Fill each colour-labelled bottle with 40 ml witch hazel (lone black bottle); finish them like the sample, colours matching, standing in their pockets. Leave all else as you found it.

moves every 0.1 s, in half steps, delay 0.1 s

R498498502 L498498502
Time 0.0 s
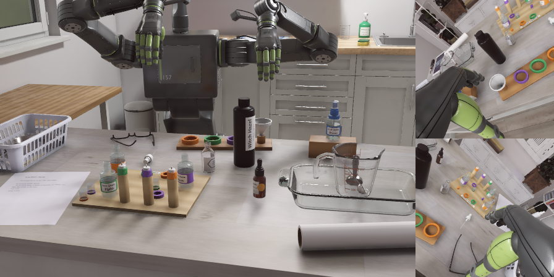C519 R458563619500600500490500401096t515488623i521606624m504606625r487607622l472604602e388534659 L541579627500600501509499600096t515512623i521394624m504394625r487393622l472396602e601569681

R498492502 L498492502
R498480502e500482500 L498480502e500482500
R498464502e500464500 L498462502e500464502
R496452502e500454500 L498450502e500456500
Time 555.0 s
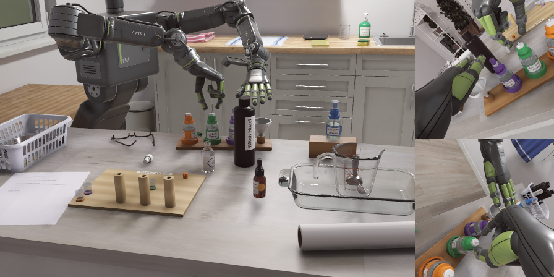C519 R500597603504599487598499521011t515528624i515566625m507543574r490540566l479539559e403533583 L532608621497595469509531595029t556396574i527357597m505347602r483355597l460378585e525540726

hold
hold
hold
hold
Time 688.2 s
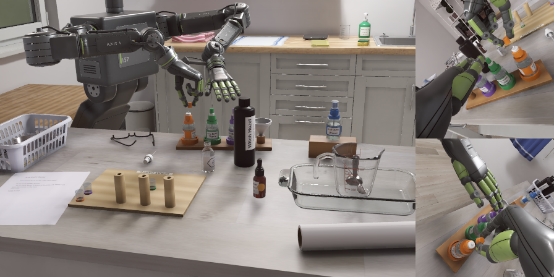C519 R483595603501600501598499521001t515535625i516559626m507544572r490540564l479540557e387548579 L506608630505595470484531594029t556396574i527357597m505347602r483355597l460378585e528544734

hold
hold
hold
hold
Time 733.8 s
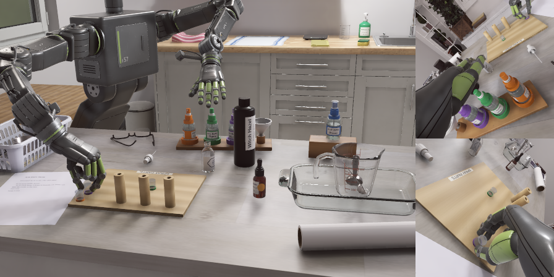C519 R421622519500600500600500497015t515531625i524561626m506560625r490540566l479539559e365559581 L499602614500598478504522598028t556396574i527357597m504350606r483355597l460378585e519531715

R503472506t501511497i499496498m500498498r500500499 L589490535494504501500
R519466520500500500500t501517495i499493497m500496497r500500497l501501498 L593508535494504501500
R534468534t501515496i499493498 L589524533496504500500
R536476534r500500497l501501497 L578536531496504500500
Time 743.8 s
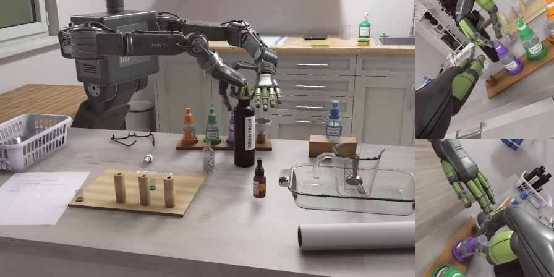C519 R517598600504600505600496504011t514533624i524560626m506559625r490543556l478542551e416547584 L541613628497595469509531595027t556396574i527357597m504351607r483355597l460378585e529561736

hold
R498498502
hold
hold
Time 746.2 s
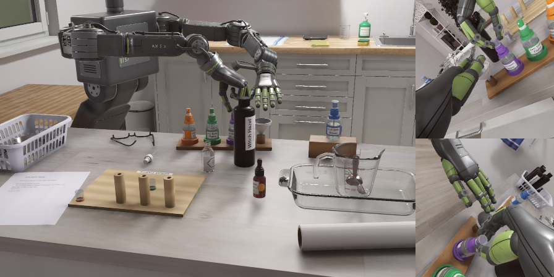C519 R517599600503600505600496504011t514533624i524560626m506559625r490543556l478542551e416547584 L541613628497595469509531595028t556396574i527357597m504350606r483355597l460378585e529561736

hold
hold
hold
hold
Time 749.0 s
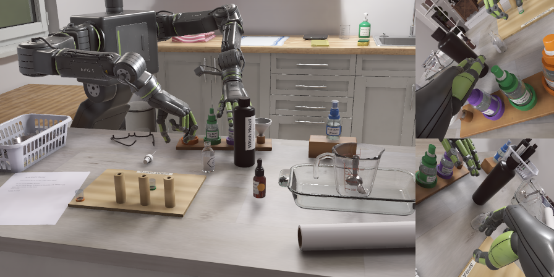C519 R474606551502600502600498505033t515523624i524571625m506571625r490540566l479539560e382555578 L515616605501599486492514599028t556396574i527357597m504350606r483355597l460378585e517544706

R454524407 L499498504m500497496
R459522412498500502500
R464520422496500502500
R475514445
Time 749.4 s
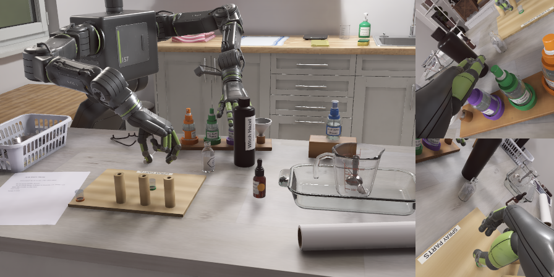C519 R463612530501600501600499504033t515523624i524571625m506571625r490540566l479539560e386558578 L515616605501599486492514599027t556396574i527357597m504351607r483355597l460378585e518544706

R484506468
R492498487
hold
hold
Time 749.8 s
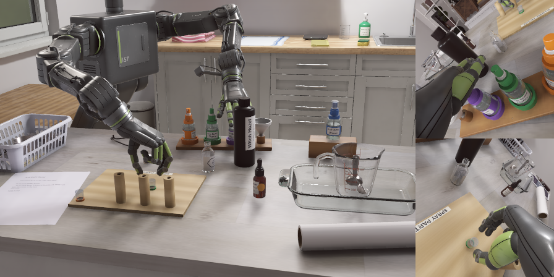C519 R460614521500600500600500504033t515523624i524571625m506571625r490540566l479539560e394560579 L515616605501599486492514599028t556396574i527357597m504350607r483355597l460378585e518544706

hold
hold
hold
R501496506 L499498504
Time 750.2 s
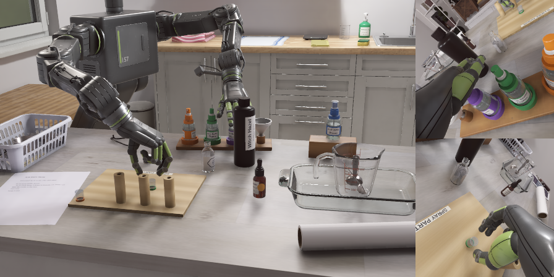C519 R459614521500600500600500504033t515523624i524571625m506571625r490540566l479539560e394560579 L515616605501599486492514599028t556396574i527357597m504350606r483355597l460378585e518544706

L499498506
hold
hold
R499496504
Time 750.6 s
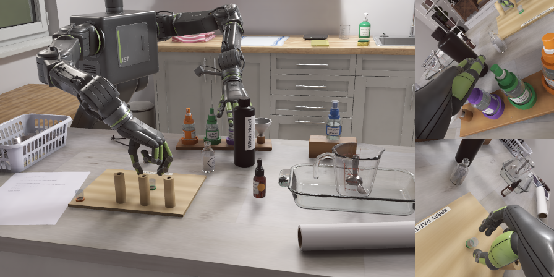C519 R460614521500600500600500504033t515523624i524571625m506571625r490540566l479539560e394560579 L515616605501599486492514599028t556396574i527357597m504350606r483355597l460378585e518544706

hold
hold
hold
hold
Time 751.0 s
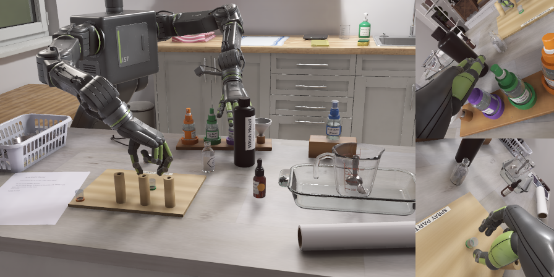C519 R460614521500600500600500504033t515523624i524571625m506571625r490540566l479539560e394560579 L515616605501599486492514599028t556396574i527357597m504350606r483355597l460378585e518544706

hold
hold
hold
hold
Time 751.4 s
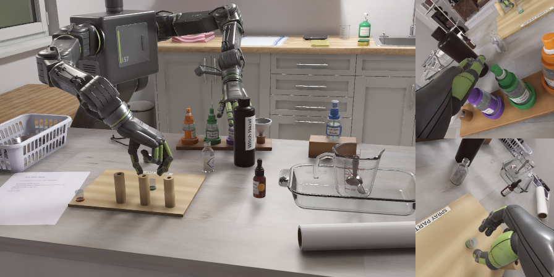C519 R460614521500600500600500504033t515523624i524571625m506571625r490540566l479539560e394560579 L515616605501599486492514599028t556396574i527357597m504350606r483355597l460378585e518544706

hold
L498500502
L500502502
L500504502
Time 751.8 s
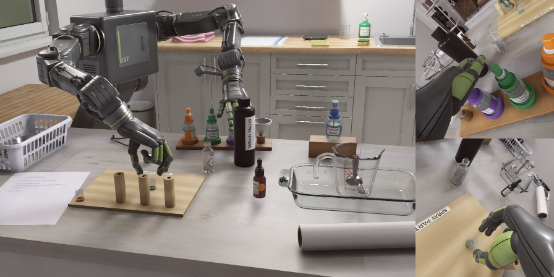C519 R460614521500600500600500504033t515523624i524571625m506571625r490540566l479539560e394560579 L515616605501599486492514599028t556396574i527357597m504350606r483355597l460378585e518544706

L498504502
L498506502
L499506504
L499506504
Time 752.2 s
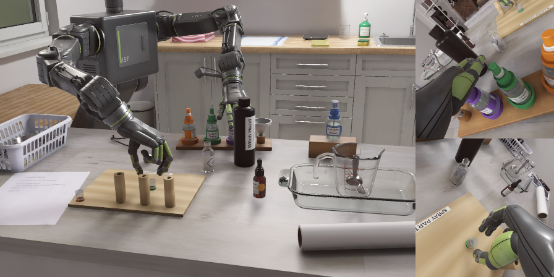C519 R460614521500600500600500504033t515523624i524571625m506571625r490540566l479539560e394560579 L515618605501599486492514599028t556396574i527357597m504350606r483355597l460378585e518545706

L500510504m500496495
L500512504m500496494
L499516506m500496494
L499520506m500496494
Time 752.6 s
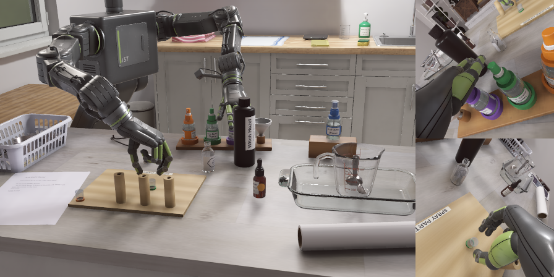C519 R459614521500600500600500504033t515523624i524571625m506571625r490540566l479539560e394560579 L515618605501599485492515599028t556396574i527357597m504349606r483355597l460378585e518546706

L499522506m501496493
L499526506m501496493
L499530508m500497493
L499532508e502530498
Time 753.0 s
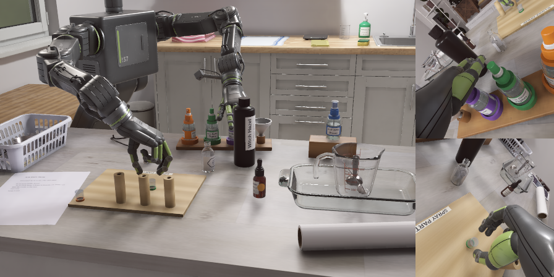C519 R459614522500600500600500504033t515523624i524571625m506571625r490540566l479539560e394560579 L516618604502599484492516598029t556396574i527357597m505348604r483355597l460378585e517546706

L500498502500500500500m500500496e500502498
Le498494496
hold
Lm500500503
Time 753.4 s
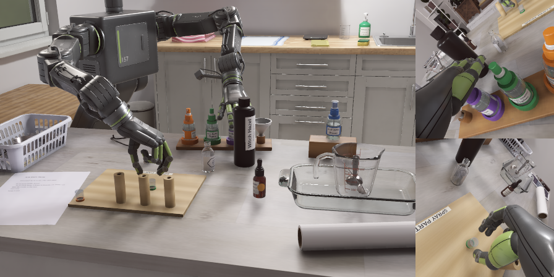C519 R460614521500600500600500504033t515523624i524571625m506571625r490540566l479539560e394560579 L516618604502599484493517598030t556396574i527357597m505346598r483355597l460378585e518546706

Lm500501503
Lm500502505
L499498504m500501502
L499494504
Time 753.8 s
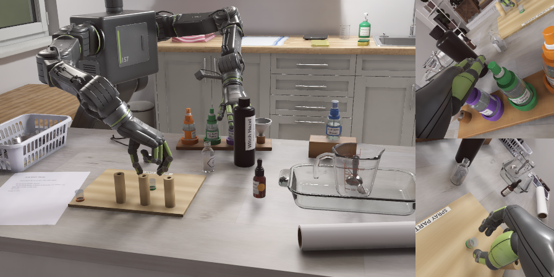C519 R460614521500600500600500504033t515523624i524571625m506571625r490540566l479539560e394560579 L516618604502599484493516598030t556396574i527357597m505346600r483355597l460378585e518546706

L499484504
L499474504
L499474504
hold
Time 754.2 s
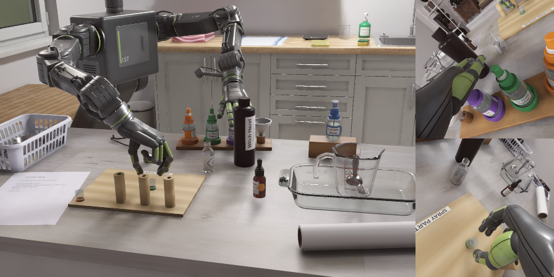C519 R460614521500600500600500504033t515523624i524571625m506571625r490540566l479539560e394560579 L516616604502599484492516598030t556396574i527357597m505347602r483355597l460378585e518545706

hold
hold
hold
hold
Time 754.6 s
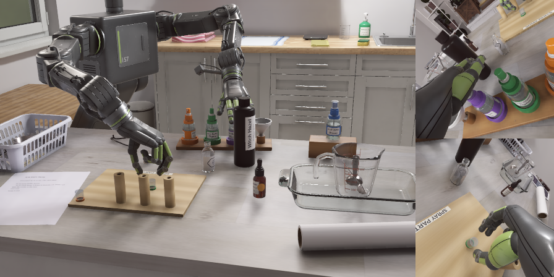C519 R460614521500600500600500504033t515523624i524571625m506571625r490540566l479539560e394560579 L516614604502599484492516598030t556396574i527357597m505347602r483355597l460378585e518544707

hold
hold
hold
hold
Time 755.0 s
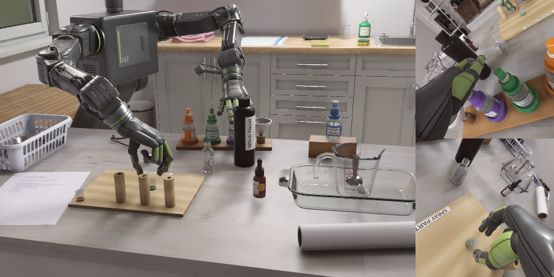C519 R460614521500600500600500504033t515523624i524571625m506571625r490540566l479539560e394560579 L516614604502599484492516598030t556396574i527357597m505347602r483355597l460378585e518544707

hold
hold
hold
R499504506
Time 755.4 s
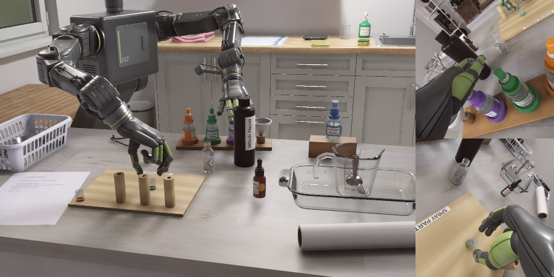C519 R460614521500600500600500504033t515523624i524571625m506571625r490540566l479539560e394560579 L516614604502599484492516598030t556396574i527357597m505347602r483355597l460378585e518544707

R501512506
R501522506
R501530508
R501526506
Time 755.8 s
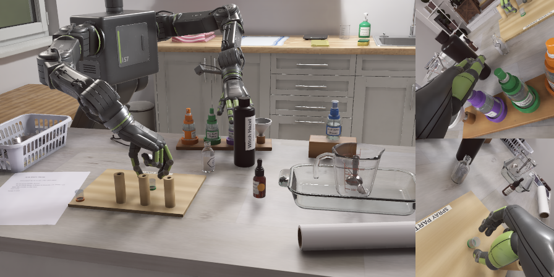C519 R460616521500600500600500504033t515523624i524571625m506571625r490540566l479539560e394562579 L516614604502599484492516598030t556396574i527357597m505347602r483355597l460378585e518544707

R501518506
hold
R499500504
hold
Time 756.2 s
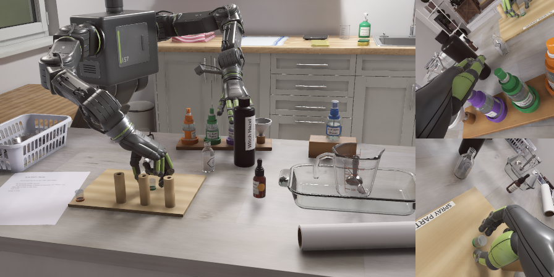C519 R460622522500600500600500504033t515523624i524571625m506571625r490540566l479539560e395564579 L516614604502599484492516598030t556396574i527357597m505347602r483355597l460378585e518544707

hold
R499496506
hold
hold
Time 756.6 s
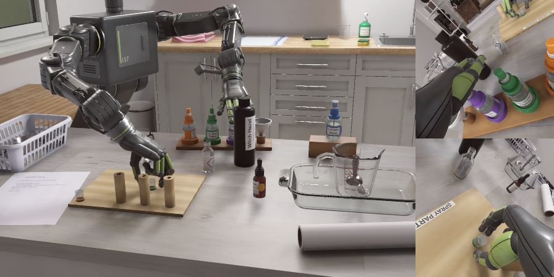C519 R460622522500600500600500504033t515523624i524571625m506571625r490540566l479539560e395564579 L516614604502599484492516598030t556396574i527357597m505347602r483355597l460378585e518544707

hold
hold
hold
hold
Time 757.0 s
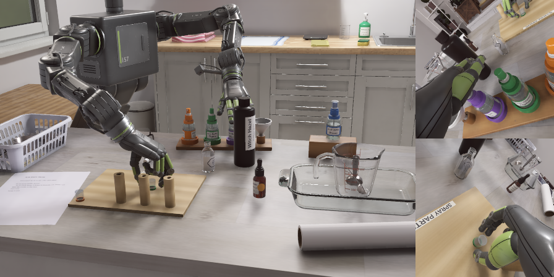C519 R460622522500600500600500504033t515523624i524571625m506571625r490540566l479539560e394564579 L516614604502599484492516598030t556396574i527357597m505347602r483355597l460378585e518544707

hold
hold
Rt500504500i500496500m500497500 L503490508498502500500
Rt500505500i500495500m500496500 L510484513498504500500
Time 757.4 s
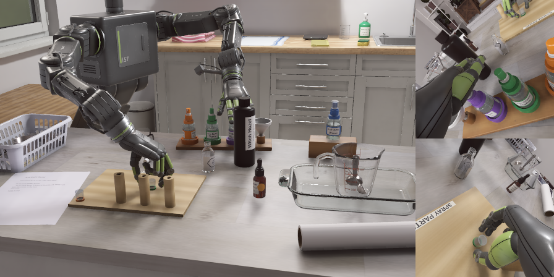C519 R460622522500600500600500504033t515523624i524571625m506571625r490540566l479539560e394564579 L516614604502599484492516598030t556396574i527357597m505347602r483355597l460378585e518544707

R499496504500498500500t500505500i500494500m500495500 L519474522494506501500
Rt500504500i500494500m500495500 L526470531490510501500
Rt500504500i500494500m500496500 L540472546488512499500
R501496506500498500500t500504500i500494500m500495500 L549478556488514501500
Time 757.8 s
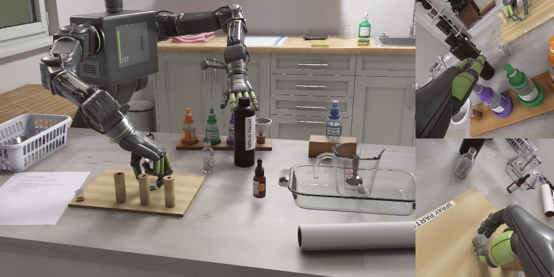C519 R460622522500600500600500505021t515528624i524564626m506566625r490540566l479539560e395564579 L520609608501598480497520598030t556396574i527357597m505347602r483355597l460378585e522545714

Rt500504500i500494500m500495500 L549490554488514501500e526548563
R499494504t500499500i500499500m500495500 L544502547490512501500e516548552
R496484502m500495500 L530504535492508501500
R499472504m500495500 L517504522496506500500
